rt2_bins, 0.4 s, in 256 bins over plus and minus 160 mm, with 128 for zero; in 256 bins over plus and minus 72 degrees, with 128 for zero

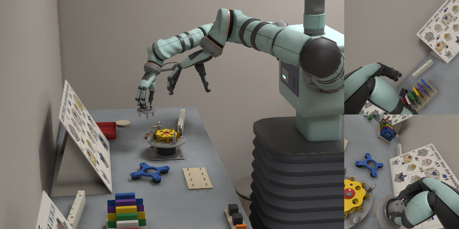R 516 -310 182, 0 0 -100, 66 75 0, 23, tips 13 22 104, 18 57 105, 3 58 105. L 437 239 405, 0 0 -100, -100 0 0, 81, tips 13 10 103, 18 -89 104, 3 -90 105. Base. Camera 646 1688 859, -11 -94 -34, -99 11 0

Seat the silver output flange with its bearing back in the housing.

0 108 143 128 128 128 155 230 128 128 128 128 128 128 128 128 128 128 128 128 128 128 128 0 128 128 128 128 128 128 128 128 128 128 128 128
